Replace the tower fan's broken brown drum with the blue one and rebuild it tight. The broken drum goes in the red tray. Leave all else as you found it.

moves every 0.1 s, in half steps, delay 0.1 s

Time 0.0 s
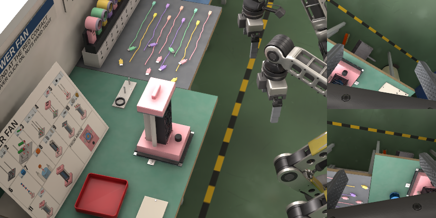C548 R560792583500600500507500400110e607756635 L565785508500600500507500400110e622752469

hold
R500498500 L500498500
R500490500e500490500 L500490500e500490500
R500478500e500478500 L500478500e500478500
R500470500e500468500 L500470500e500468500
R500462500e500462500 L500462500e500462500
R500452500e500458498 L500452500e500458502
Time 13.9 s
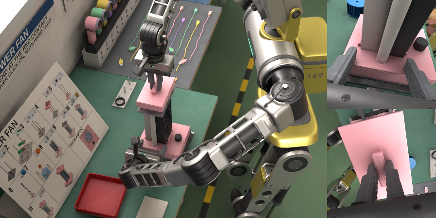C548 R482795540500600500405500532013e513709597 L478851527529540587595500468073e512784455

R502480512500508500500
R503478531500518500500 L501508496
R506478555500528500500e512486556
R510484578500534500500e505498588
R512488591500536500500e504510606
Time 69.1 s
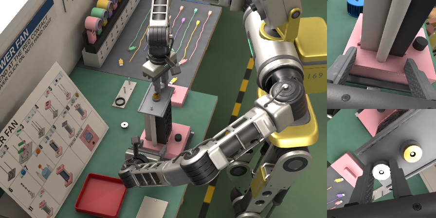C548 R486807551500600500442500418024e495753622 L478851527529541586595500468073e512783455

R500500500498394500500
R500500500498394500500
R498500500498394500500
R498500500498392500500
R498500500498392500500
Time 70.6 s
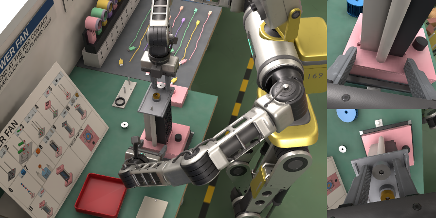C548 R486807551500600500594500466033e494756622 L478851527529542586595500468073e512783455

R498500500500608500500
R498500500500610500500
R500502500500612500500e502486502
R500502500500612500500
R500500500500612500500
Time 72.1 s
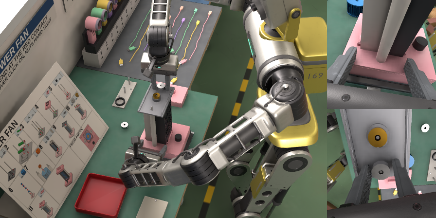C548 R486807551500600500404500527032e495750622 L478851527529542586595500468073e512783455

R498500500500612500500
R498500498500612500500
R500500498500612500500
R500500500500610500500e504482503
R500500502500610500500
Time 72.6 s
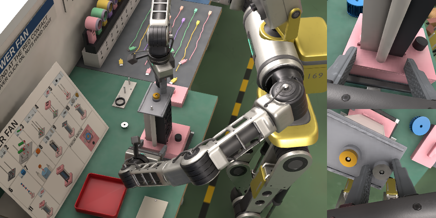C548 R486807550500600500475500597032e495748622 L478851527529542586595500468073e512783455

R498500500500612500500
R498502500500612500500
R498500500500610500500
R500500500500610500500
R500500500500612500500
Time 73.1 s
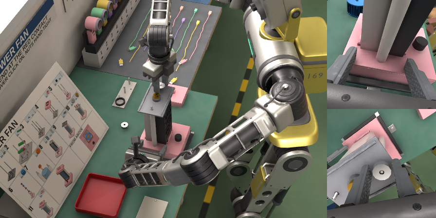C548 R486807551500600500571500571032e496744622 L478851527529542586595500468073e512783455

R500500500500604500500e504482499
R498500500500564500500
R498502500500524498500
hold
R500500500
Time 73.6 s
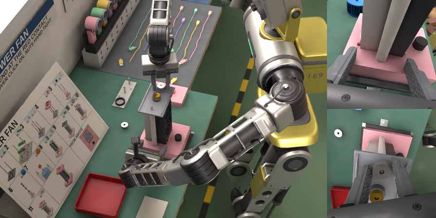C548 R486807551500600500600500507032e497741621 L478851527529542586595500468073e512783455

R500500500500496500468
R500500500500482500500
R500500500500462500500
R498500500500430500500
R498500500500402500500
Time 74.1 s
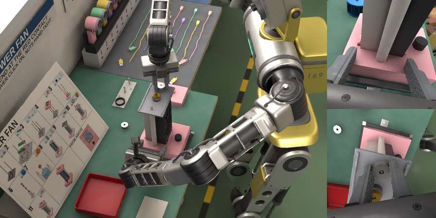C548 R486807551500600500598500521024e496742621 L478851527529542586595500468073e512783455

R498500500500392500500
R498500500498390500500
R500500500498388500500
R500500500500388500500e499506504
R500500500498390500500
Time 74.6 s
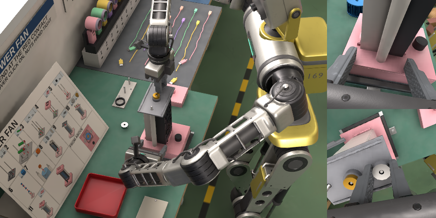C548 R486807551500600500537500593024e496746622 L478851527529542586595500468073e512783455

R500500500498390500500
R500500500498388500500
R500500500498388500500
R500500500500388500500
R500500500500388500500
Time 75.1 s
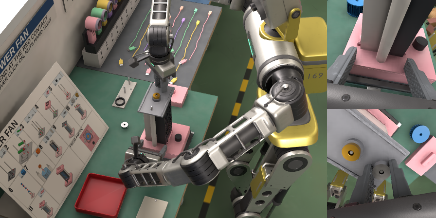C548 R486807551500600500438500579024e495749622 L478851527529541586595500468073e512783455

R500500500500388500500e500504502
R500500500500390500500
R498500500500390500500
R498500500500388500500
R498500500500388500500
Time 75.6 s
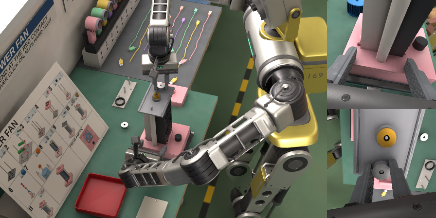C548 R486807551500600500401500486024e495751622 L478851527529542586595500468073e512783455

R498500500500388500500
R498500500500388500500
R498500500500390500500e500502500
R498500500500390500500
R498500500500388500500
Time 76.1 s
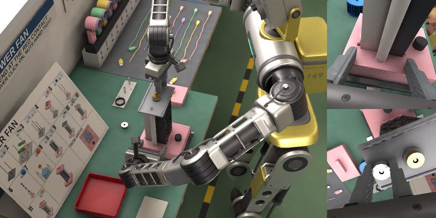C548 R486807551500600500462500407024e495753622 L478851527529542586595500468073e512783455

R498500500500388500500
R498500500500388500500
R498500500500388500500
R498500500500390500500
R498500500500390500500e500498500
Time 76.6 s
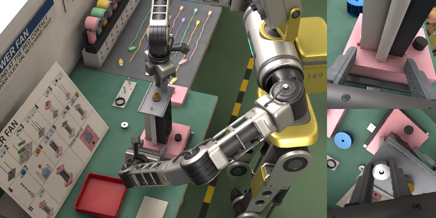C548 R486807551500600500561500421024e494755622 L478851527529542586595500468073e512783455

R498500500500396500500
R498500500500434500500
hold
hold
hold
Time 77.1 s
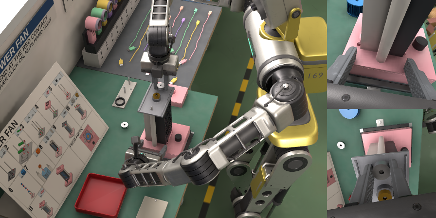C548 R486807551500600500598500480024e494756622 L478851527529542586595500468073e512782455

R498500500500518500510
R498500500500540500508
R500500500500570500500
R500502500500596500500
R500502500500608500500
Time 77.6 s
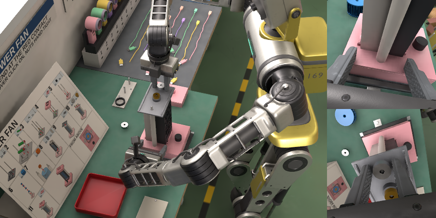C548 R486807551500600500588500452032e494755622 L478851527529542586595500468073e512782455

R500500500500610500500
R500500500500610500500e502486502
R500500500500612500500
R500500500500612500500
R500500500500612500500
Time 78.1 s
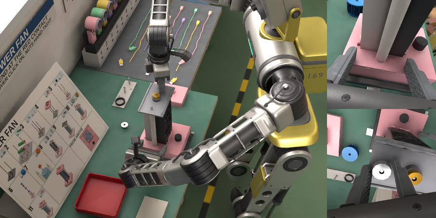C548 R486807551500600500504500400032e495753622 L478851527529542586595500468073e512783455

R498500500498610500500
R498502500498610500500
R500502500500612498500
R500500500500612498500
R498500500500610500500e502486500
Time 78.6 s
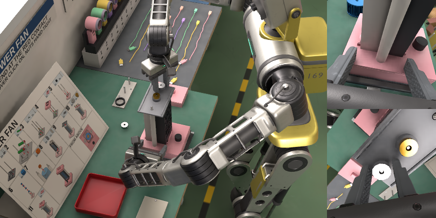C548 R486807551500600500415500447032e495752622 L478851527529542586595500468073e512783455

R498500500500610500500
R500500498500612500500
R500500500500612500500
R500500500500610500500
R498500500500612500500
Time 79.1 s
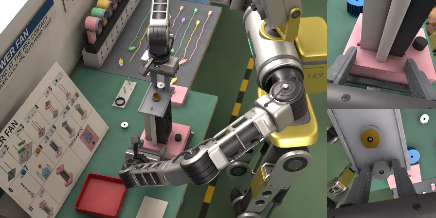C548 R486807551500600500411500546032e495750622 L478851527529541586595500468073e512783455

R498500500500612500500e502486498
R500500500500610498500
R500500500500610498500
R498502500500612500500
R498500500500612500500
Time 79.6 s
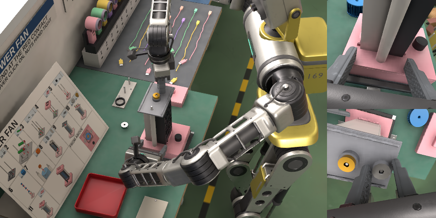C548 R486807551500600500495500600032e495747622 L478851527529542586595500468073e512783455

R500500500500610500500e503484496
R500502500500610500500
R500500500500612500500
R500500500500612500500
R498500500500604500500
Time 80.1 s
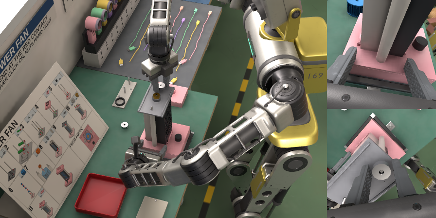C548 R486807551500600500584500554032e496743622 L478851527529542586595500468073e512783455

R498500500500564498500
R500500500500524498500
R500502500500504500500
hold
R498500500500496500468
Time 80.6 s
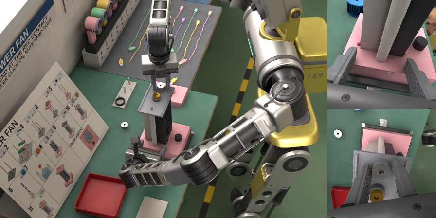C548 R486807551500600500600500507032e496742621 L478851527529542586595500468073e512783455

R498500500500482500500
R500500500500462500500
R500500500500430500500e500502502
R500500500500404500500
R498500500500392500500
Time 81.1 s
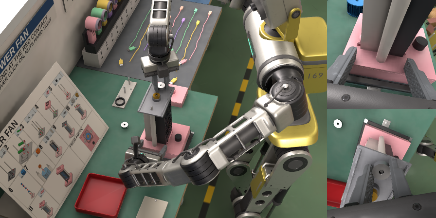C548 R486807551500600500593500536024e496742621 L478851527529542586595500468073e512782455

R498500500500388500500
R498500500500388500500
R498500500500388500500
R498500500500390500500
R498500500500390500500
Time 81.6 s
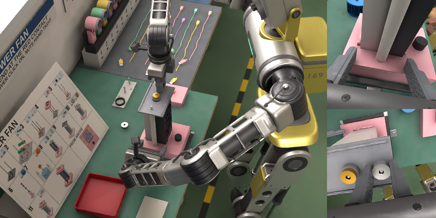C548 R486807551500600500516500599024e496746622 L478851527529542586595500468073e512782455

R498500500500388500500e500504502
R498500500500388500500
R498500500500388500500
R498500500500388500500
R500500500500390500500
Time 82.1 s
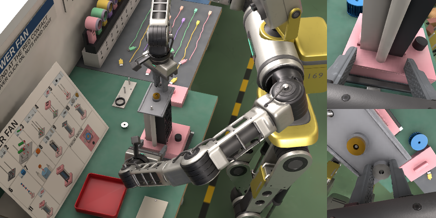C548 R486807551500600500423500564024e495749622 L478851527529542586595500468073e512783455

R500500500500390500500
R498500500500388500500
R498500500500388500500
R500500500500388500500e500500500
R500500500498388500500
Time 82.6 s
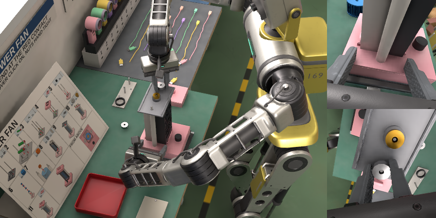C548 R486807551500600500406500466024e495752622 L478851527529542586595500468073e512783455

R500500500500390500500
R500500500500390500500
R500500500498388500500
R500500500500388500500
R500500500500388500500
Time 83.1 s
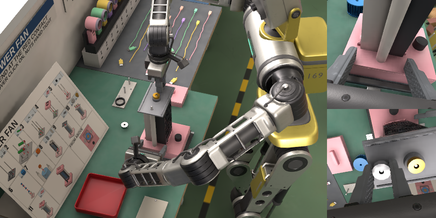C548 R486806551500600500482500402024e495754622 L478851527529542586595500468073e512783455

R500500500500388500500
R500500500500388500500e500500500
R500500500500390500500
R500500500500390500500
R500500500500396500500
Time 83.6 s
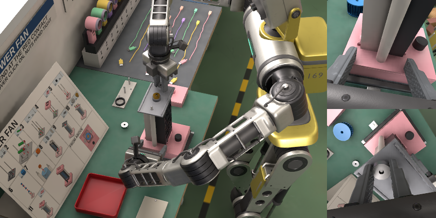C548 R486806551500600500576500435024e494755622 L478851527529542586595500468073e512782455

R500500500500434500500
R500500500500476500500
hold
hold
R500500500500518500510
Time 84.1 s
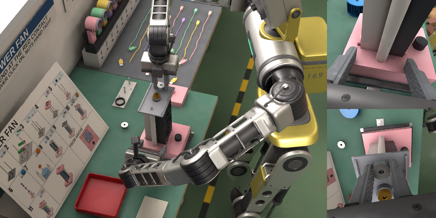C548 R486806551500600500598500480024e494756622 L478851527529542586595500468073e512782455

R500500500500540500508
R498500500500570500500
R498502500500596500500
R498502500500608500500e500490498
R500500500500612500500
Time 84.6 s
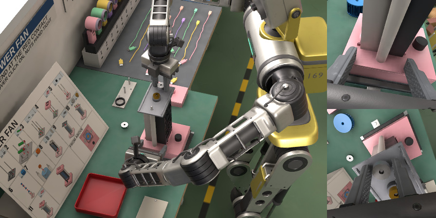C548 R486806551500600500577500436032e494756622 L478851527529542586595500468073e512782455

R500500500498612500500
R500500500498610500500
R498500500500612498500
R498500500500612498500e501490496
R500500500500610500500
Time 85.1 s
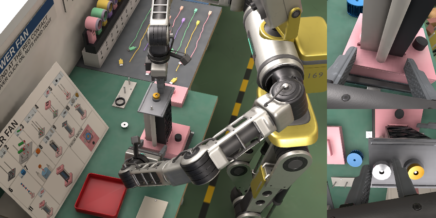C548 R486806551500600500483500401032e494754622 L478851527529542586595500468073e512782455

R500500500500610500500
R498500500500612500500
R498500500500612500500
R500500500500612500500e502486500
R500502500500610500500
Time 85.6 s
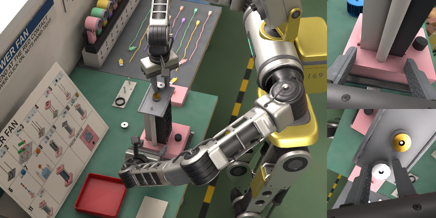C548 R486806551500600500406500465032e495752622 L478851527529542586595500468073e512783455

R498500500500610500500
R498500500500612500500
R500500500500612500500
R500502500500610500500
R500500500500610500500e502488500
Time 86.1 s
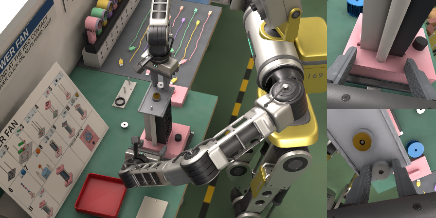C548 R486806551500600500423500564032e495749622 L478851527529542586595500468073e512783455

R498500500500612500500
R500500498500612500500
R500502500500612500500
R498500500500610500500e504484503
R498500500500610500500
